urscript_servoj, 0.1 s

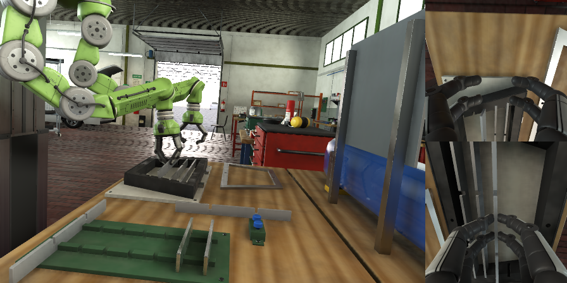R joints -46 -7 50 66 128 128 -2, 414 103 71, 16 0 -99, -99 -1 -16, 0, tips 18 -8 146, 18 8 147, -18 8 146, -18 -9 146. L joints 27 -15 67 57 125 141 -81, 451 384 101, 0 0 -100, 100 0 0, 46, tips 18 31 131, 18 -31 131, -18 -31 131, -18 31 131. Torso joints 797. Base. Camera 633 -995 288, -6 99 -12, 99 7 8
servoj([-0.7969, -0.1280, 0.8714, 1.1514, 2.2267, 2.2345, -0.0415]) # right
rq_move(254) # right
set_thumb([0.018, -0.008, 0.146]) # right
set_index([0.018, 0.008, 0.147]) # right
set_middle([-0.018, 0.008, 0.146]) # right
set_ring([-0.018, -0.009, 0.146]) # right
servoj([0.4640, -0.2570, 1.1684, 0.9991, 2.1875, 2.4546, -1.4133]) # left
rq_move(162) # left
set_thumb([0.018, 0.031, 0.131]) # left
set_index([0.018, -0.031, 0.131]) # left
set_middle([-0.018, -0.031, 0.131]) # left
set_ring([-0.018, 0.031, 0.131]) # left
set_torso([0.797])
set_base([0.000, 0.000, 0.0000])

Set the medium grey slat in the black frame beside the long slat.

servoj([-0.7542, -0.0650, 0.8694, 1.0642, 2.2557, 2.3008, -0.1084]) # right
rq_move(255) # right
set_thumb([0.018, 0.005, 0.140]) # right
set_index([0.018, -0.012, 0.137]) # right
set_middle([-0.018, -0.011, 0.137]) # right
set_ring([-0.018, 0.010, 0.136]) # right
rq_move(163) # left
set_base([0.000, 0.000, 0.0002])
